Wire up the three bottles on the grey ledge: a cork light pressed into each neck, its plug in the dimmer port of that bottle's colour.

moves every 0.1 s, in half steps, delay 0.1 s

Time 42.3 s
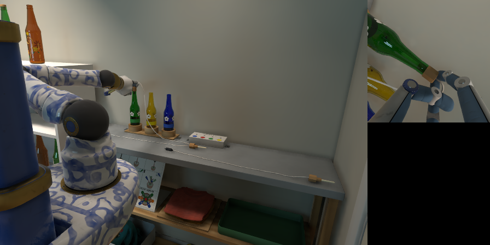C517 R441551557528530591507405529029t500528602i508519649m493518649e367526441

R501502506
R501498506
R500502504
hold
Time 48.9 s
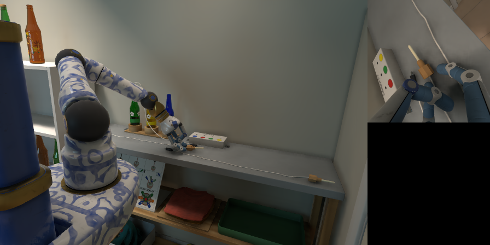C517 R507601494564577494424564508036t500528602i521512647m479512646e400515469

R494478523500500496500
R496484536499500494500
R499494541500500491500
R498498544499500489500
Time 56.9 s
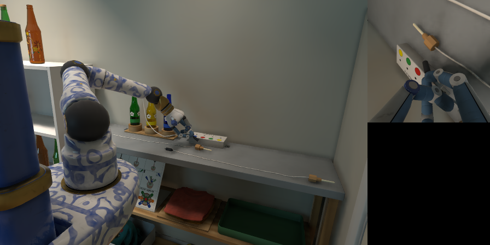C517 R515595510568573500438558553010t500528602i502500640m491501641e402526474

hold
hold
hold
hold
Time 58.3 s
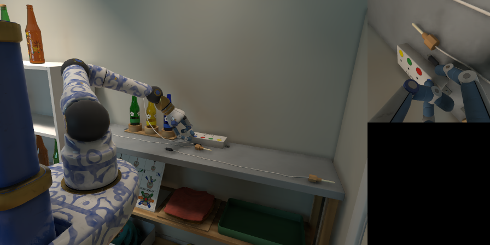C517 R515595510568573501438557554030t500528602i518510647m482510647e402524473

Ri507504500m494504500
hold
hold
hold
hold
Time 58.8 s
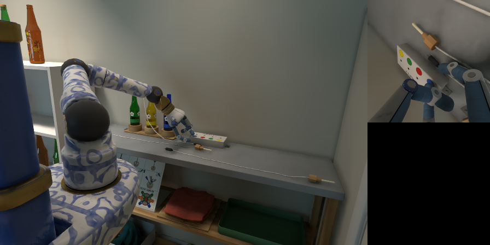C517 R515595510568573501438557554040t500528602i524514647m476514647e402524473

hold
hold
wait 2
R498498501497496499500
R497498504493492499500
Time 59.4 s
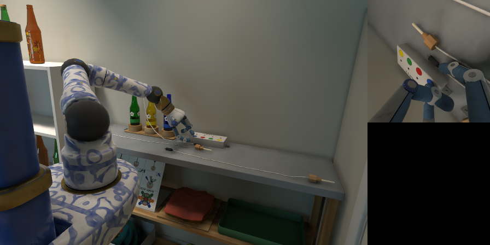C517 R515595510568573501438557554040t500528602i525514647m476514647e402524473

R495496507486486499500
R492496511478480496500
R490496512473476496500
R490496512471476497500
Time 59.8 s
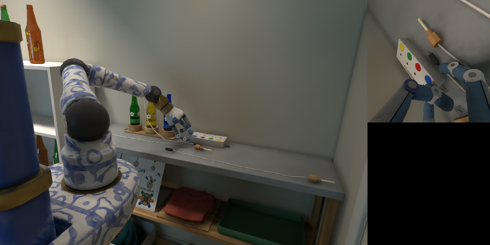C517 R513594512569572500434564539040t500528602i525514647m476514647e402524473

R490494512471474497500
R489496513473474496500
R490500510476478497500
R493508508480482497500
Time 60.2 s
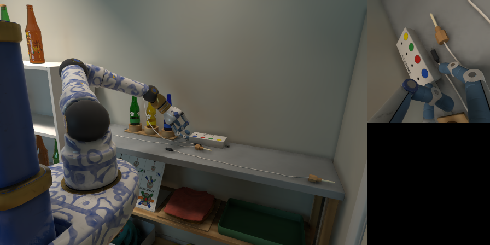C517 R511593515571570499430571512040t500528602i525514647m476514647e401524473

R496518505487488498500e496520505
R496528502
R498532501
R499532498
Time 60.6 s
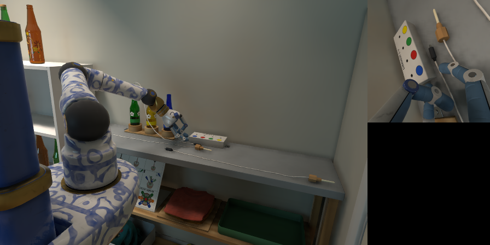C517 R510598516572569498431572502040t500528602i525514647m476514647e400527473

R498524492
R496518484
R495510473
R496504466
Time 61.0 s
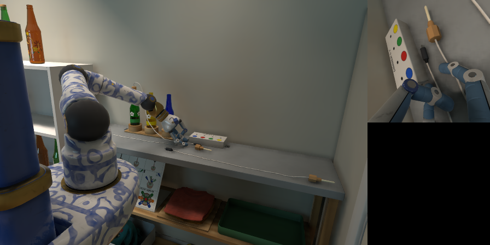C517 R510603513572569498431572502040t500528602i525514647m476514647e400529474

R502500465
R508500468
R514500470
R517498473
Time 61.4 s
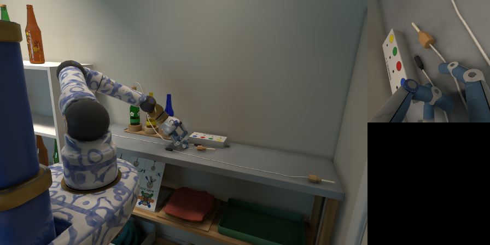C517 R510603506572569499431572502040t500528602i524514646m476514647e399525472

R520498474
R520500478500502500500
R518500495500508500500e510518510
R513498516499514503500e507534514
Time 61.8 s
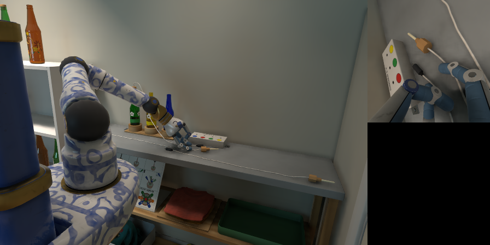C517 R514603501572570498430572503040t500528602i524514646m476514647e402522472

R509498522499514503500
R508498516501510502500
R506498508500506500500
hold
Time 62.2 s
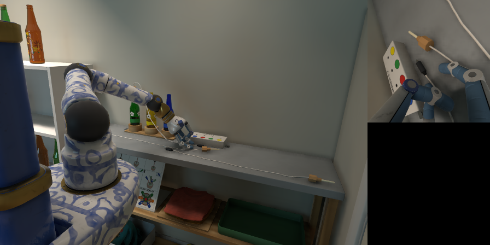C517 R516603505570571491430571509040t500528602i524514647m476514647e404528475

hold
hold
hold
Ri494497500m506496500
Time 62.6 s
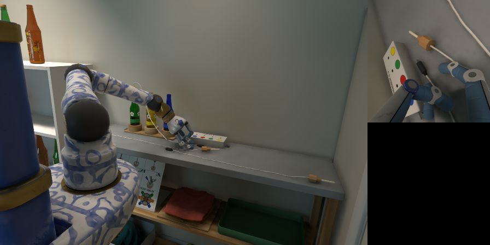C517 R516603505570570491430571509040t500528602i524514647m476514647e404529475

hold
hold
Ri497498500
hold
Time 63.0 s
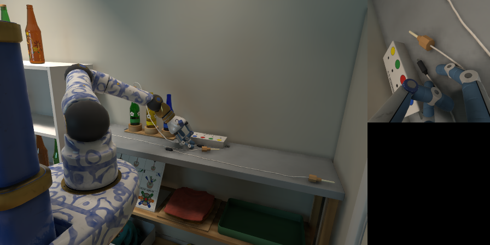C517 R516603505570570491430571509032t500528602i519511647m481511647e404529475

hold
hold
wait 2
R502500504500496500500
R503500505500490500500
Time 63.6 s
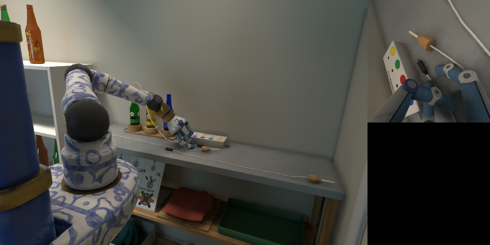C517 R516603505570570491430571509031t500528602i518510647m482510647e404529475

R508502507501480502500
R514502509501472502500
R519504506500468500500
R522504499500470500500
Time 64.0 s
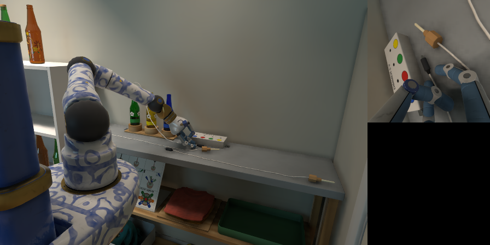C517 R518603507570571502429570498031t500528602i518510647m482510647e407522475

R524502494500472500500
R522500491500476500500
R512500485500484500500
R500500479
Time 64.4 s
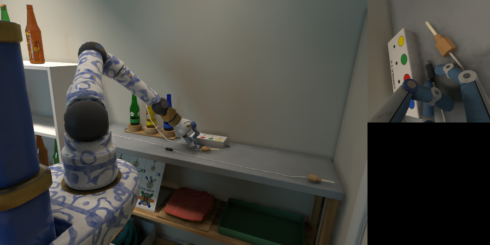C517 R523604506569571516431571484030t500528602i518510647m482510647e419509473

R493500479
R494500480500504500500i500501500m501501500
R496500493501512502500m500501500
R496500505499522503500
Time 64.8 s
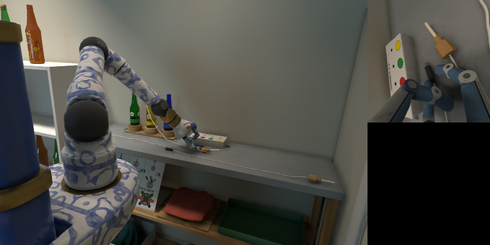C517 R522604502569571515431571485030t500528602i518510647m482510647e422505471

R495498512499528503500e446570522
R494496514499530503500i501501500e449574520
R495496512501522502500e467558515
R497498506500514500500e481536508
